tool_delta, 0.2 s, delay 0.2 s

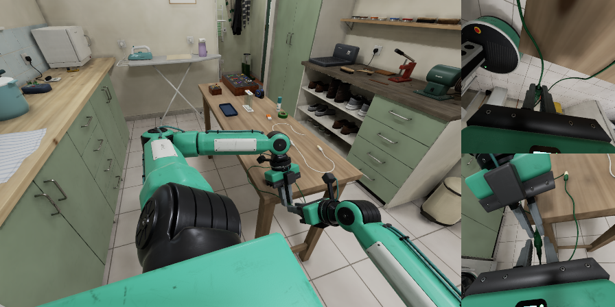R 210 531 410, -41 66 62, 89 15 43, 24. L 192 535 441, 21 89 -40, 89 -1 46, 13. Camera 567, 0 60 80, 100 0 0

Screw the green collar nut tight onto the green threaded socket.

R499494501466500438500 L500500500500500500487
